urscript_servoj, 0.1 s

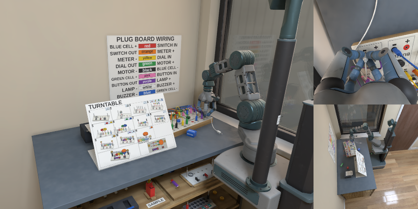R joints 36 -29 19 105 0 56 -49, 568 -143 61, 0 0 -100, 75 66 0, 13, tips 0 -17 156, 15 0 156, 0 15 156, -16 0 156. Torso joints 554. Base. Camera -468 866 610, 81 -49 -33, -51 -86 2
servoj([0.6241, -0.4976, 0.3264, 1.8371, -0.0043, 0.9766, -0.8488])
rq_move(235)
set_thumb([0.000, -0.017, 0.156])
set_index([0.015, 0.000, 0.156])
set_middle([0.000, 0.015, 0.156])
set_ring([-0.016, 0.000, 0.156])
set_torso([0.554])
set_base([0.000, 0.000, 0.0000])

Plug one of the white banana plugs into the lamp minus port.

servoj([0.6237, -0.4971, 0.3266, 1.8349, -0.0029, 0.9800, -0.8497])
rq_move(199)
set_thumb([0.000, -0.026, 0.158])
set_index([0.027, 0.000, 0.157])
set_middle([0.000, 0.029, 0.158])
set_ring([-0.028, 0.000, 0.158])
set_base([0.000, 0.000, 0.0003])
